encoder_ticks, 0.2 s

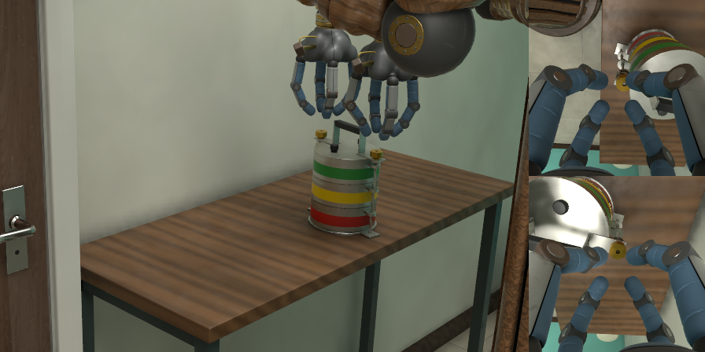R joints 56 85 -86 121 87 -96 108, 583 -237 245, 0 0 -100, 73 -68 0, 37, tips 0 -29 179, 28 0 179, 0 28 179, -28 0 179. L joints 0 107 -102 116 100 -72 -20, 401 -181 245, 0 0 -100, 68 73 0, 36, tips 0 28 179, 28 0 179, 0 -28 179, -28 0 179. Torso joints 409. Camera -506 1327 711, 59 -74 -32, -77 -63 4
2685,3011,1069,3425,3039,954,3272,37,0,-29,179,28,0,179,0,28,179,-28,0,179,2050,3261,891,3372,3186,1224,1821,36,0,28,179,28,0,179,0,-28,179,-28,0,179,409

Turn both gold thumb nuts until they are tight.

2686,3007,1064,3425,3032,956,3272,37,0,-29,179,28,0,179,0,28,179,-28,0,179,2047,3256,887,3366,3180,1225,1820,37,0,29,179,28,0,179,0,-28,179,-28,0,179,409
